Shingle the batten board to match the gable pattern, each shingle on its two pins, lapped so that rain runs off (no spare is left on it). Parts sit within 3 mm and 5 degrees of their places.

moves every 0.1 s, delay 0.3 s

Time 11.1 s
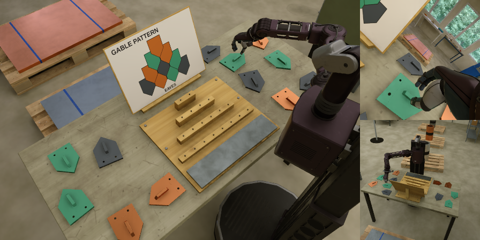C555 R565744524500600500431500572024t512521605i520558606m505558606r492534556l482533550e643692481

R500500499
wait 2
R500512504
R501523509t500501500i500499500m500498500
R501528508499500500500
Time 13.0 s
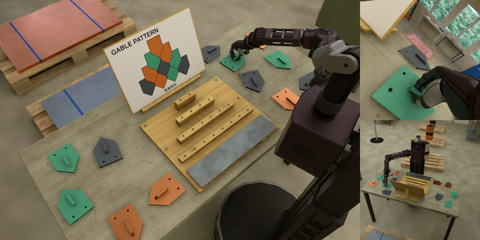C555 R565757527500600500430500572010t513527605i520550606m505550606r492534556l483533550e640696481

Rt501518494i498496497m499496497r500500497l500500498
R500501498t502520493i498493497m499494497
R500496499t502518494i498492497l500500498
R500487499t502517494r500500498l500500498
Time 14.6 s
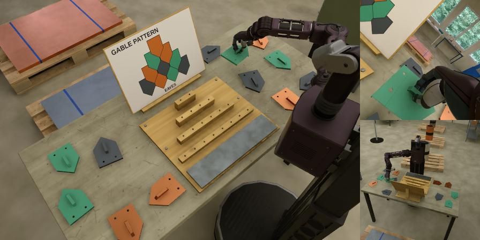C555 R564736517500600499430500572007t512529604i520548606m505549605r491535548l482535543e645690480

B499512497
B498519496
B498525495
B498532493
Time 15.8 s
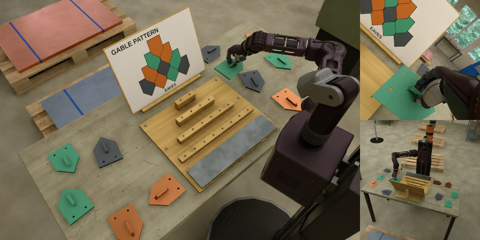C555 R552736487500600499435500576007t512529604i520548606m505549605r491536547l482535543e631690446

B496569485
B496571485
B496572485
B495574484
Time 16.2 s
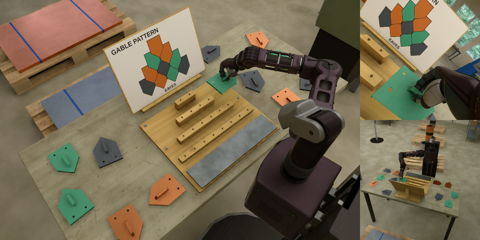C555 R543736468500600499437500578007t512529604i520548606m505549605r491536547l482535543e618690420

B495572485
B496573485
B496571485
B496569485
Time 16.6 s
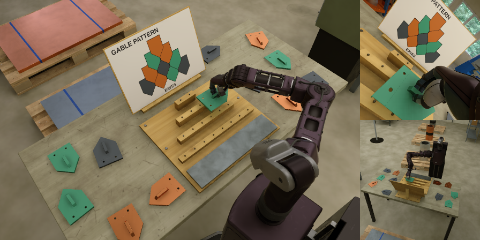C555 R531736444500600499441500581007t512529604i520548606m505549605r491536547l482535543e604690393

B496567486
B496564487
B496562487
B497557488
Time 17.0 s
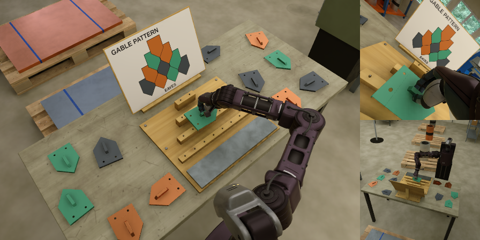C555 R517736422500600499445500583007t512529604i520548606m505549605r491536547l482535543e589690368

B497554488
B497548490
B497543491
B497537492
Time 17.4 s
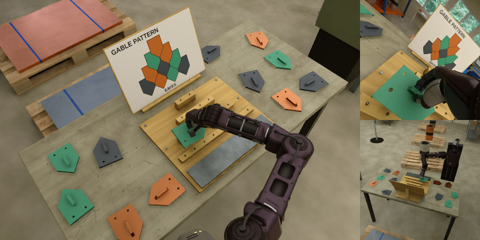C555 R505736403500600499448500585007t512529604i520548606m505549605r491536547l482535543e575690347

B498532493
B498527494
B499520496
B499513498
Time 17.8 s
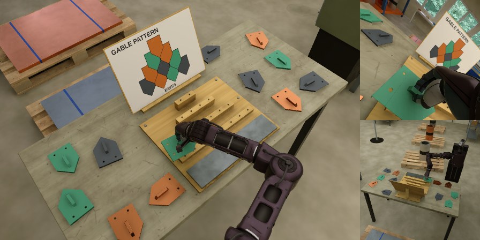C555 R497736390500600499450500587007t512529604i520548606m505549605r491536547l482535543e566690334

B500506499
Rt501515495r500501500
hold
hold
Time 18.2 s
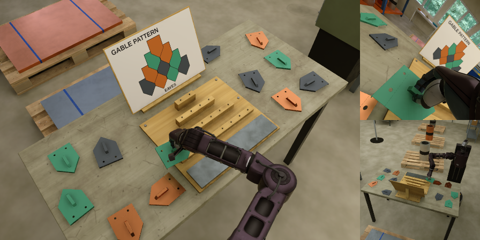C555 R493736385500600499451500587007t512529604i520548606m505549605r491536547l482535543e562690329

hold
R507499502500506500500
R517499507500512500500
R530499512501520500500
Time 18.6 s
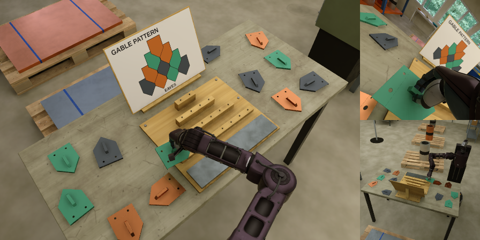C555 R493736385500600499451500587007t512529604i520548606m505548605r492536547l482535543e562690329

R538499516501526500500
R546499520501532500500
R550498522501535500500
R553498523501537500500
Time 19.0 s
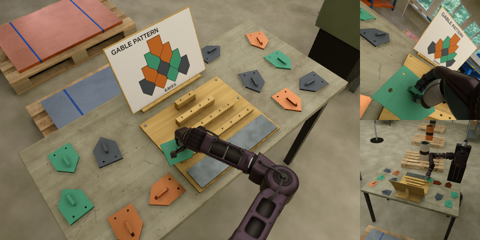C555 R502736389500600500470500595007t512529604i520548606m505548605r492536547l482535543e565688327

R553499523501537500500
R553499524500537499500
R552500524500537499500
R550505522501535499500
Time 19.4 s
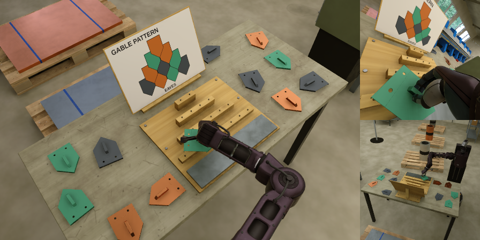C555 R525736400499600501525499597007t512529604i520548606m505549605r492536547l482535543e566688326

R546512520501533499500
R534519515501525499500
R519523509501514499500
R508519503501506499500
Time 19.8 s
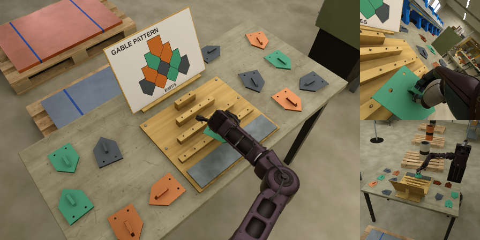C555 R546738409500600501569499573007t512529604i520548605m505549605r492536547l482535543e561691330

R502511500
R499505499
hold
hold
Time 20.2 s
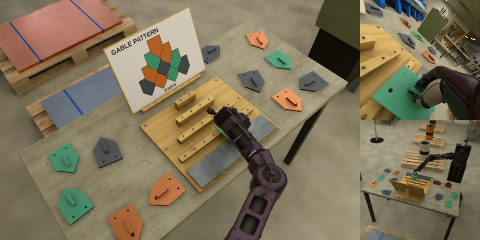C555 R552746412501600502578498563007t512529604i520548605m505549605r492536547l482535543e557694332

R500499499
hold
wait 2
R501500502500501501500
R503501505500502501500
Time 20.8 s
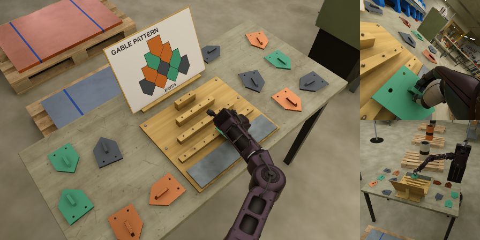C555 R552747412501600502578498563007t512529604i520548605m505549605r492536547l482535543e557695332

R502503504
R500505501
R499506499
R499507499
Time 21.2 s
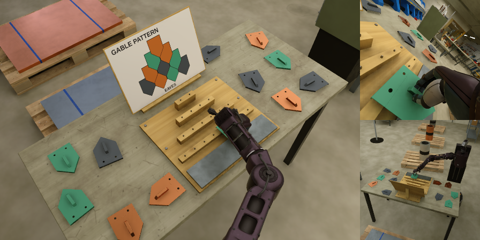C555 R553748414500600502579499562007t512529604i520548605m505549605r492536547l482535543e555695333

R500506499
R500505499e499498500
hold
R499500499t502516494i499492497
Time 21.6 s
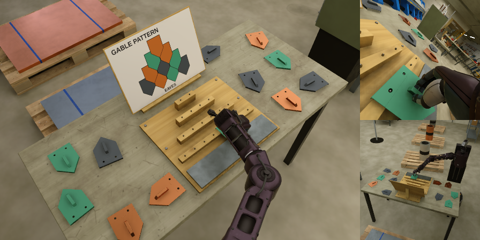C555 R553751414500600502579499562007t512529604i520548605m505549605r492536547l482535543e554697333

hold
R499500499
hold
hold
Rt501508498i499496499m500496499
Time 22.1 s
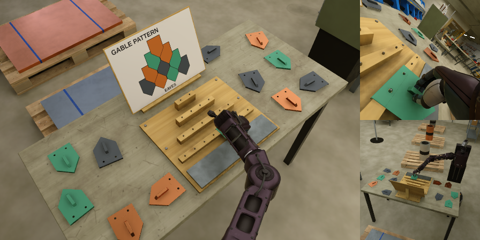C555 R553752414500600502579498562009t512528604i520549606m505549606r492536547l482535543e554696333

Rt499500500i500499500m500499500
Rt500498500i500502500m500502500
Rt500496500i500504500m500504500
hold
Rt500497500i500503500m500503500
Rt500497500i500502500
R500500499i500502500
R500499499
R500496499t500498500
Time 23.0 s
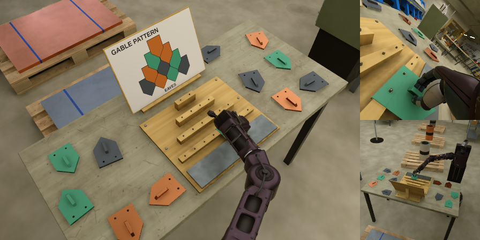C555 R553752414500600502579499562016t512525604i520553606m505553605r492536547l482535543e554696333

R500491499
R500485499t500501500i500501500r500500501l500499502
R500486499r500498505l500498504
R499492499t501501501r500499503l500499503
Rr500498505
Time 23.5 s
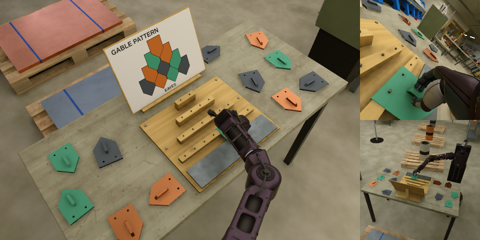C555 R553749414500600502579499562018t512523604i520554606m505553605r492536547l482535543e555695333

Rr500499504l500500501
Rr500499504l500500501
R499498498t500497500i500503500m500505500r500500502l500500501
R498490497500499500500r500500501l501500501
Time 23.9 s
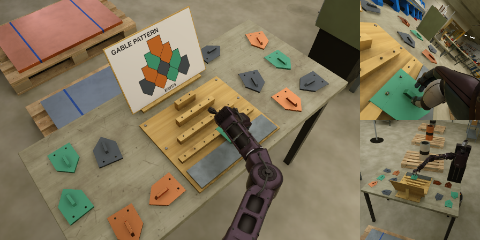C555 R553747414500600502579499562018t512524605i520555606m505553605r492534553l482533546e555694333

R495481495500497500500i500503500l501500501
R484475486500490500500l500500501
R473475476500482500500l500500501
R461483466500474500500l500500501
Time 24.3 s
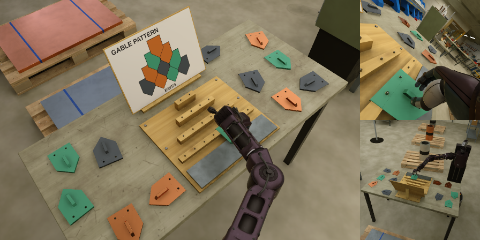C555 R552743413500600502578499563024t512521605i520557606m505558605r492534555l482533548e557693332

R453491459499470500500l500500501
R449497456499467500500l500500501
R449499456499467500500
R450500457498467500500
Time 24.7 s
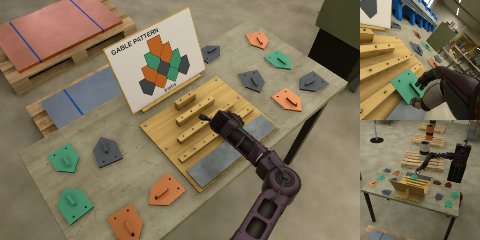C555 R538736401500600502554498584025t512521605i520558606m505558605r492534555l482533549e567687326

R449501456498467500500
R448501456498466501500
R449500457499467501500
R448500457499467500500
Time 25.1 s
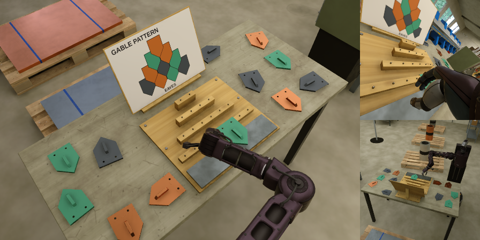C555 R517736384500600502510498599025t512521605i520558606m505558605r492534555l482533549e571684321

R448501457499467500500
R450505458499468500500
R452510460499469500500
R463517469499476500500
